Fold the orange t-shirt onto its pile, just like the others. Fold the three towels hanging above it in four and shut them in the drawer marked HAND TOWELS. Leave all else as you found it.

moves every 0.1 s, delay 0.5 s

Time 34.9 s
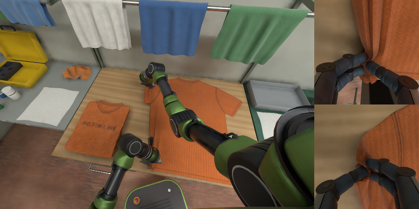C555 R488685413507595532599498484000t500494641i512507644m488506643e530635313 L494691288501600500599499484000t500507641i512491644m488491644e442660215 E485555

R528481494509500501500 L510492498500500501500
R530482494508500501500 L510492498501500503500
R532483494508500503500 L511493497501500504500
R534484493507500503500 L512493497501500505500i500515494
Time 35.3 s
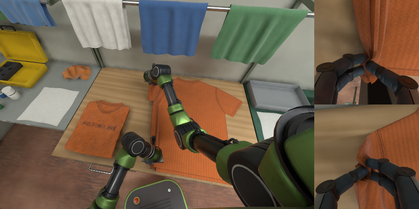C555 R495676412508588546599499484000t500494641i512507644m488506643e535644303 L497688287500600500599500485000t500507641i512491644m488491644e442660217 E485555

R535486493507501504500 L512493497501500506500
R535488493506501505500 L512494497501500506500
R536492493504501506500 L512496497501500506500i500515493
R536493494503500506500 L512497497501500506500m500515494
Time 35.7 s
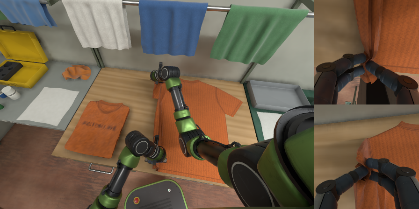C555 R506668410507582557599502485000t500494641i512507644m488506643e540649296 L500685287497600500599503484000t500507642i512491645m488491645e443660220 E485555

R535497494502500506500 L512499497501500506500
R535500494501500506500 L512500497501500506500t500484491m500515493
R535503493499500507500 L512501497501500506500
R535505494498499508500 L512502497501500506500t500483492
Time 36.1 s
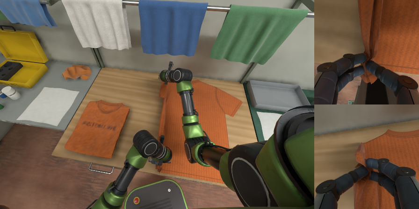C555 R518664408503577564598509484000t500494641i512507644m488506643e546652290 L504683286490600501598510485000t500507642i512491645m488491645e446660224 E485555

R535507494496499509500 L512502497501500506500
R534508494496499508500 L511502497501500506500
R523505495497499506500 L508501497501500504500t500483491i500515493m500516493
R511502497 Li500516493
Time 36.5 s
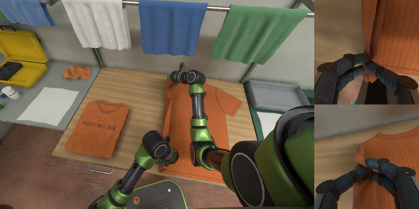C555 R531663406497576565597517485000t500494641i512507644m488506643e551654287 L509682286483598502597518485000t500507642i512491645m488491645e449660228 E485555

hold
hold
hold
Li500516492m500517492
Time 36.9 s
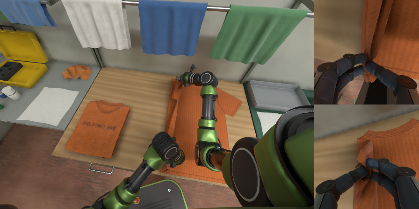C555 R542665405489578562595526485000t500494641i512507644m488506643e556654286 L512683285476597503596524485000t500506642i512491645m488491645e452660231 E485555

hold
hold
hold
hold
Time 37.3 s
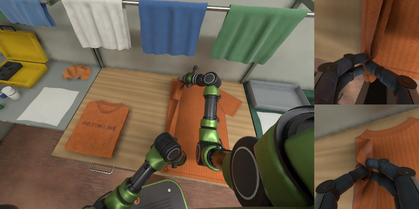C555 R545666404486578561595528485000t500494641i512507644m488506643e557654286 L513683285474597504595526485000t500506642i512491645m488491646e453660231 E485555

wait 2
R509502498498500502500 L503500499501500502500
R519505497496499505500 L506500498501500505500
R527509496495498508500 L508501498501500506500
R529512496494497509500m500489495 L509503498501500506500
R528517496493497508500 L509506498501500505500
R526520496492496507500 L508507497501500504500
R524524496491495507500 L507509497501500504500
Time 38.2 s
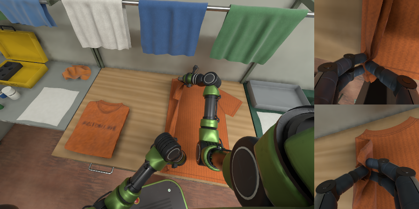C555 R545666404486578561595528485000t500494641i512507644m488506643e557654286 L513683285474597504595526485000t500506642i512491645m488491646e453660231 E485555

R523525496491495508500t500516492 L507510497501500504500
R521527496490495508500 L507510498501500504500
R519526497491495507500 L506510498501500504500
R515524497491496506500m500488494 L505509498
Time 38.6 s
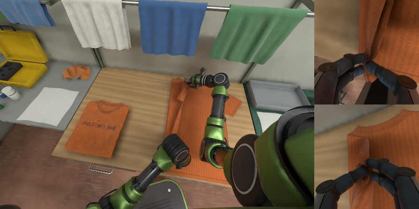C555 R555671403476581554592537485000t500494641i512507644m488506643e562652289 L516684284467594505593534485000t500506642i512491645m488491646e457659233 E485555

R512521497492496504500i500486494 L503508498500500502500
R509518498493496503500 L502507498500500502500
R507514499495497503500 L502505498
R505509499496498502500t500516491 L501503499
